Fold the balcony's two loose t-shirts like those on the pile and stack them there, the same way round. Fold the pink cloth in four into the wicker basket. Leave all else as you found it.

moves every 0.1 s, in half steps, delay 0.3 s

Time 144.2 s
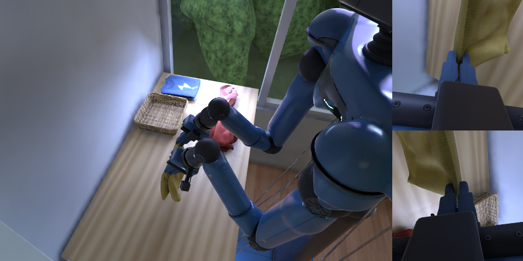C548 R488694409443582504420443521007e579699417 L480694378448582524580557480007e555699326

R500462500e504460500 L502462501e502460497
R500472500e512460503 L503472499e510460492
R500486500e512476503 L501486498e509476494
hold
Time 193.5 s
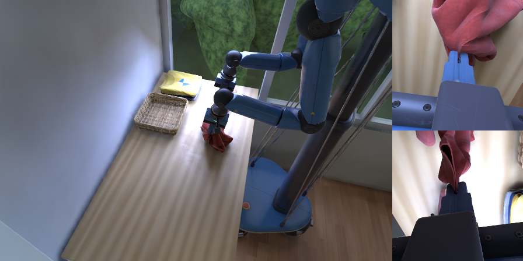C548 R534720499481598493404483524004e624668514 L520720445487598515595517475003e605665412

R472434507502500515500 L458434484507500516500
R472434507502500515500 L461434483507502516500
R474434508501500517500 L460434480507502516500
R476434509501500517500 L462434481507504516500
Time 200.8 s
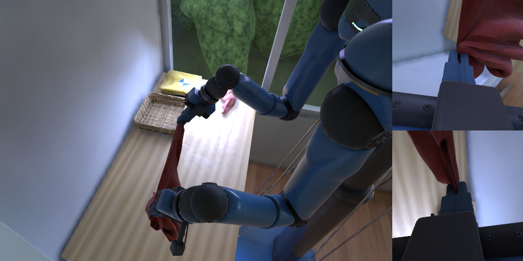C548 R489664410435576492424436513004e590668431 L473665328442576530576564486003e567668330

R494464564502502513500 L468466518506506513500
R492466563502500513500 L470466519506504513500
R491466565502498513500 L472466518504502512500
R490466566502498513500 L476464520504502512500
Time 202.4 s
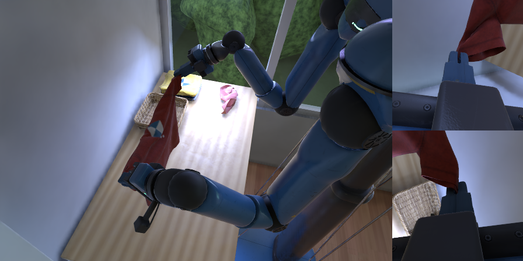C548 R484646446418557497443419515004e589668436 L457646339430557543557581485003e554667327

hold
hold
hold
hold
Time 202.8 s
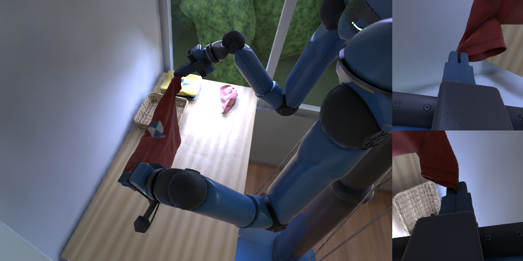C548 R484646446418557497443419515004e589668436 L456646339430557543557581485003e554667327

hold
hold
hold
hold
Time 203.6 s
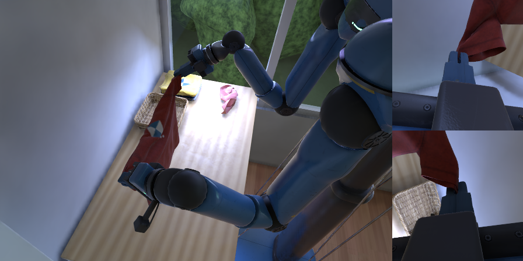C548 R484646446418557497443419515004e589668436 L456646339430557543557581485003e554667327

hold
hold
hold
hold
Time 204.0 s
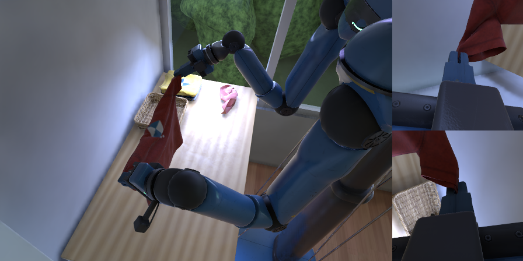C548 R484646446418557497443419515004e589668436 L456646339430557543557581485003e554667327

hold
hold
hold
R487500506 L486500503
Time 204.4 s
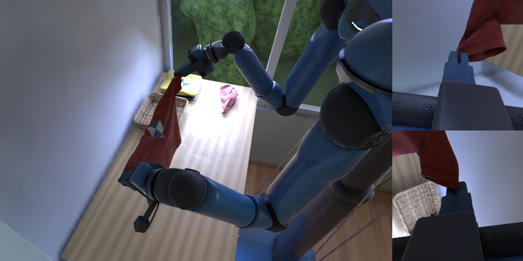C548 R484646446418557497443419515004e589668436 L456646339430557543557581485003e554667327

R470500510 L470500507
R453504516 L452504513499498502500
R441508520 L440506517
R437508522502502501500 L436508520499496502500
R439510523 L437510518
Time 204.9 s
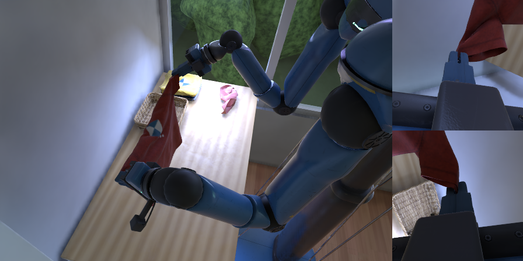C548 R480646448418557497443419515004e584667437 L452646340430557543557581485003e550666327

R441512523502502501500 L440510517499498502500
R443512521 L442512518497498501500
R440516522501502498500 L439516519
R434520523499502497500 L434520520498498499500
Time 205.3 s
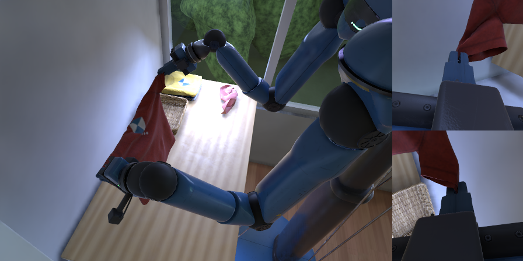C548 R466649453418557498443419514004e574664440 L438649344429557541557581486003e541664328

R433526522499500497500 L433526522499500497500
R438530521499500497500 L436532520499500497500
R455534517 L455536517
R477540511499502497500 L477538511499498497500
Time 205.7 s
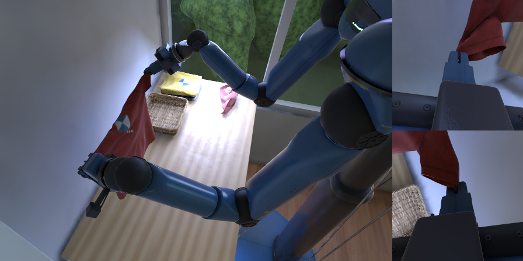C548 R454652457419558499442420515004e567661442 L426652348429558540558580485003e534662329

R500550507500502496500 L500548507498496496500
R517558506502504497500 L518558504497496498500
R527560502502504497500 L528560501495496497500
R533556497501504494500 L530556497496496495500
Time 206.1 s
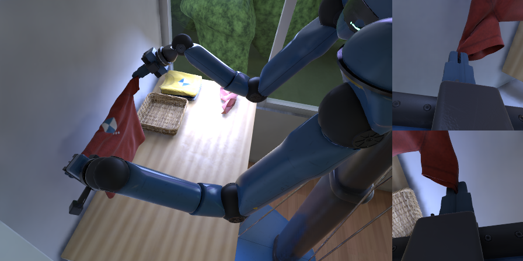C548 R443661461420561499440422515004e560658444 L415660352431560539560579485003e528659330

R539550494501502494500 L537550492496498495500
R545546488501502494500 L547546489496498495500
R553542486500502493500 L553542486496498495500
R559538484500502493500 L559538484497498493500
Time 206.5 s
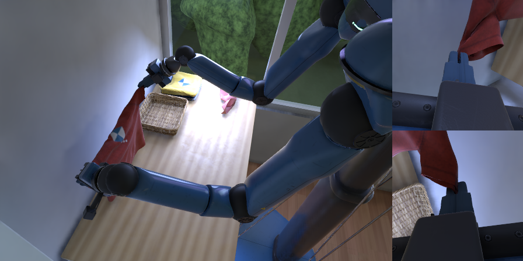C548 R448673461423564502437424516004e567661442 L420673352431564535563576484003e535662331

R561538486501502494500 L559538484497498493500
R555538487501502494500 L556538485496498495500
R552540487501502494500 L553540486498498496500
R551540486500504496500 L552540487498496496500
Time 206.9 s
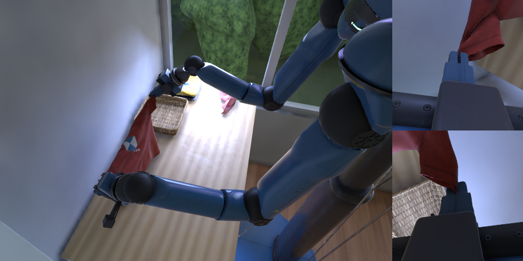C548 R459683458426568503434427517004e577665439 L431683350434567533566573483003e547666331

R551540486500504496500 L551540486496496495500
R552540487501502494500 L552540487495498497500
R552542487 L552542487497498498500
R551542486500502496500 L551542486498498496500
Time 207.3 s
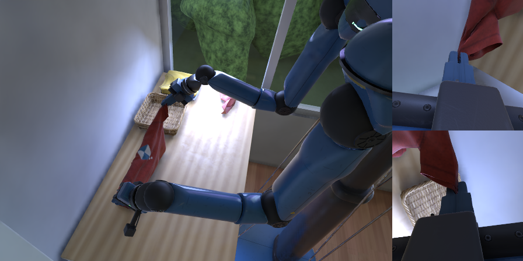C548 R472693455429571505431430518004e592668435 L444693346435571529569570483003e562668330

R551542486500502493500 L551542486497498493500
R550544488501502491500 L548544487495498492500
R548548487500502488500 L547548489493498489500
R547550489501502484500 L547550489492498486500
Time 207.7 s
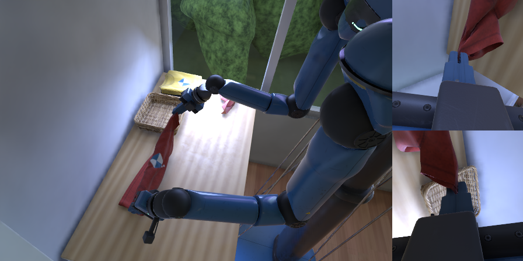C548 R482701452432573507429432518004e600668434 L454701344437573527571568482003e571668331

R547550489499502483500 L548550487493498484500
R545550488499502483500 L545550488493498484500
R547552489499502483500 L547552489492498486500
R547552489498502485500 L547552489492498486500
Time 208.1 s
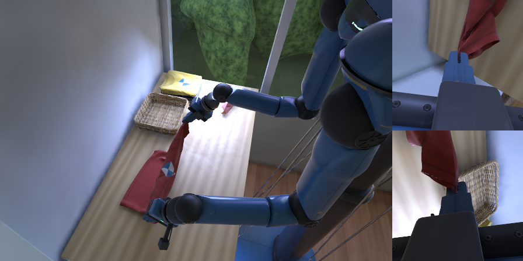C548 R494713449440580508422440519004e609668432 L466713341444580522577560480003e580668331

R547550489498502485500 L547550489494498487500
R545550488499502486500 L545550488496498488500
R545552488500502488500 L545552488495498490500
R544550489501502491500 L542550488494498491500
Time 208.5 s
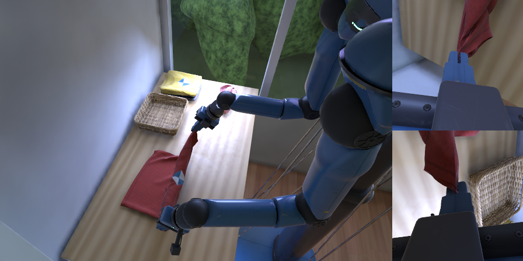C548 R505725447450586508416450521004e613668432 L477725338452586517584550478003e585667331

R544550489501502491500 L544548489494498494500
R545548488501500491500 L547548489494498494500
R548544487500500493500 L548544487497498493500
R550540488500500493500 L550540488497500493500
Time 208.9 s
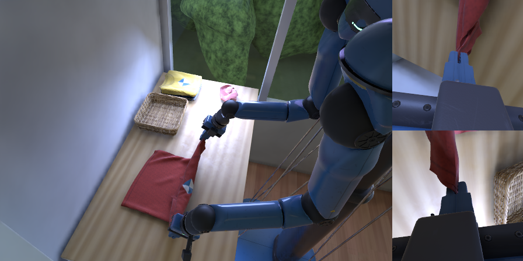C548 R513735445457590508413456523004e617667432 L485735336458590513587544478003e588666331

R542530488 L541530490498500496500
R531520491499500497500 L531520491499500497500
R517510496 L515510495499500497500
L506504499
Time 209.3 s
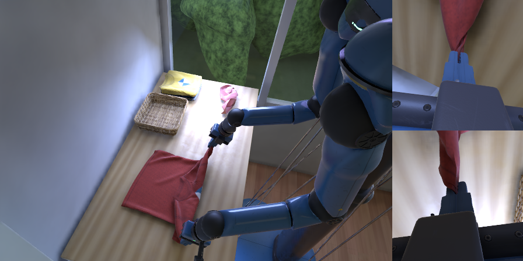C548 R525746442463592509410462523004e623666432 L497745333463592510589539477003e595665332

hold
hold
hold
hold
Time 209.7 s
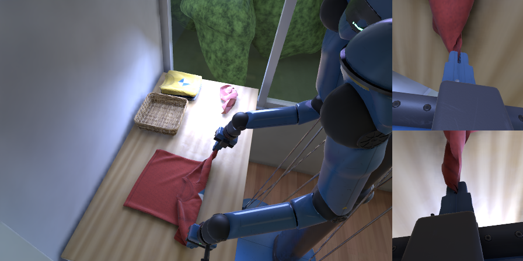C548 R528748441463593509410462523004e624665432 L500747332464593509590538477003e596664333

R502504501499500497500 L501504498
R503512502 L502512497501500498500
R505520503500500496500 L503520495499500497500
R507524504500502496500 L503524495498500496500
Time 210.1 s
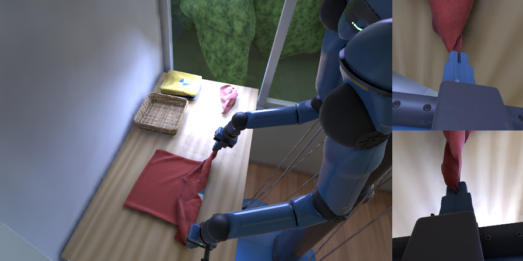C548 R528748441464593509410463523004e624665432 L500748332464593509590538477003e596664333

R505520503499502497500 L503520495
R503514502499500497510 L502514497499500497510
R504508500499500497508 L501508498
hold
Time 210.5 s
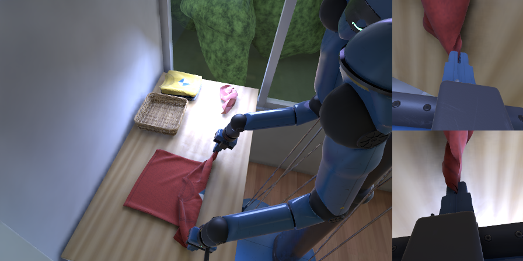C548 R529753442466594509409465524004e622666432 L501753331466594509591535477003e594665333

hold
hold
hold
hold
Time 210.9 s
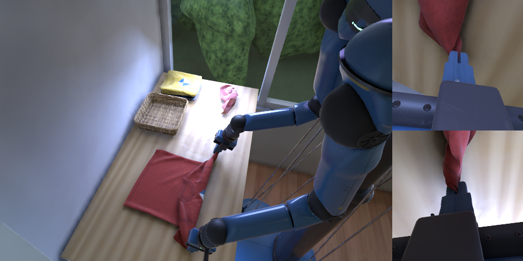C548 R530754442467594508409466524012e622666432 L501754330466594509591535477013e593665333

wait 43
R500500500500500500514 L500500500500500500514
hold
hold
hold
hold
hold
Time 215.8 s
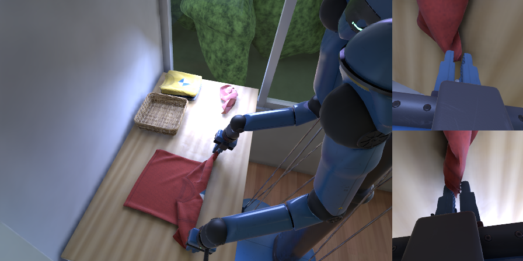C548 R530754442467594508409466524012e622666432 L501754330467594509591535477019e593665333

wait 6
R501486506499500494500 L500486500499500494500
R504470509497498489503 L499470502498500487503
R500456507496498483500 L495456504495500481503
R493448503493500477505 L490448508494500475504
